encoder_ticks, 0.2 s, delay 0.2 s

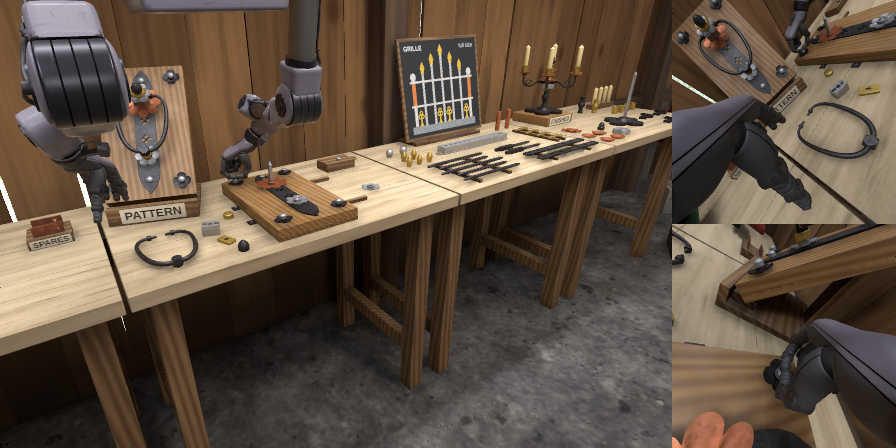R joints 5 -1 81 37 -68 -69, 449 -154 868, 3 6 -100, 49 87 7, 0, tips 16 40 104, 21 50 105, 5 43 68, -11 40 59, -27 38 54. L joints -55 1 137 22 -50 -37, 162 219 973, 0 0 -100, -88 48 0, 96, tips 15 12 123, 26 -105 124, 5 -106 125, -16 -106 122, -40 -102 103. Torso joints 663. Base. Camera -822 250 1323, 77 -47 -43, -53 -85 -3
2105,2036,2967,2470,1276,1262,0,16,40,104,21,50,105,5,43,68,-11,40,59,-27,38,54,1424,2057,3606,2298,1474,1625,96,15,12,123,26,-105,124,5,-106,125,-16,-106,122,-40,-102,103,663,0,0,2048

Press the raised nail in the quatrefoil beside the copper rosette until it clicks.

2108,2031,3003,2452,1238,1291,6,15,31,108,22,61,109,5,44,74,-11,40,66,-27,37,59,1423,2057,3609,2298,1472,1626,96,15,12,123,26,-105,124,5,-106,125,-16,-106,122,-40,-102,103,663,0,0,2048
